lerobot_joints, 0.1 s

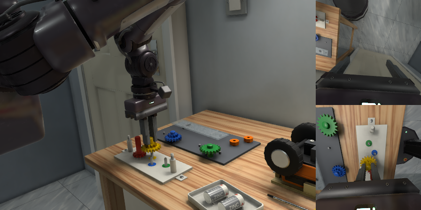R joints 118 31 -122 118 -65 13 89, 410 -117 60, 0 0 -100, -99 11 0, 15. L joints 142 25 -146 71 -84 52 115, 554 307 292, 0 0 -100, 0 100 0, 110. Torso joints 631. Base. Camera -135 -656 373, 71 65 -28, 65 -75 -9
{"right_j1.pos": 117.6, "right_j2.pos": 31.2, "right_j3.pos": -121.5, "right_j4.pos": 117.9, "right_j5.pos": -64.7, "right_j6.pos": 12.7, "right_j7.pos": 89.2, "right_grip.pos": 14, "left_j1.pos": 142.5, "left_j2.pos": 24.7, "left_j3.pos": -145.9, "left_j4.pos": 70.9, "left_j5.pos": -83.7, "left_j6.pos": 51.6, "left_j7.pos": 115.0, "left_grip.pos": 100, "t1.pos": 630.6, "forward.pos": 0.0, "left.pos": 0.0, "turn_left.pos": 0.0}

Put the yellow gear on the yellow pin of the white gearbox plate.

{"right_j1.pos": 117.2, "right_j2.pos": 30.8, "right_j3.pos": -121.6, "right_j4.pos": 117.3, "right_j5.pos": -64.5, "right_j6.pos": 12.6, "right_j7.pos": 89.1, "right_grip.pos": 8, "left_j1.pos": 142.4, "left_j2.pos": 24.7, "left_j3.pos": -145.9, "left_j4.pos": 70.8, "left_j5.pos": -83.7, "left_j6.pos": 51.6, "left_j7.pos": 115.0, "left_grip.pos": 100, "t1.pos": 630.6, "forward.pos": 0.0, "left.pos": 0.0, "turn_left.pos": 0.0}
